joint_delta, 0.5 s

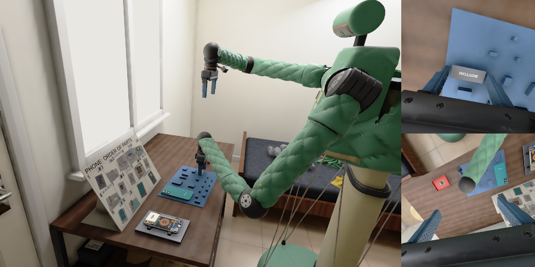R joints 93 22 -82 106 -85 98 -95, 681 80 504, 0 0 -100, 0 100 0, 110. L joints 26 20 -43 99 32 -103 50, 691 71 29, 0 0 -100, -10 100 0, 72. Torso joints 826. Camera 262 1160 720, 36 -86 -36, -91 -41 6

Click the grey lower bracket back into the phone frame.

L499500500498499502501500
